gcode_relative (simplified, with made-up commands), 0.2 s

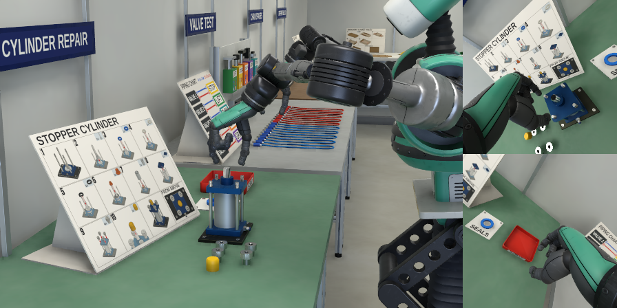R 447 -289 230, 0 0 -100, 100 -1 0, 23, tips 15 20 124, 15 73 125, 6 44 75, -10 40 66, -22 39 60. L 482 121 183, 0 1 -100, -100 0 0, 26, tips 15 -18 125, 15 -75 125, 6 -43 74, -10 -40 66, -21 -39 59. Base. Camera 178 1563 525, 20 -96 -22, -98 -20 0

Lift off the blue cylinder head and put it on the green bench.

T1 G91 G1 X0.0 Y0.0 Z0.0 A0.0 B0.0 C0.0 S22.6
T2 G91 G1 X7.9 Y-17.2 Z-0.4 A0.0 B0.0 C0.0 S26.4
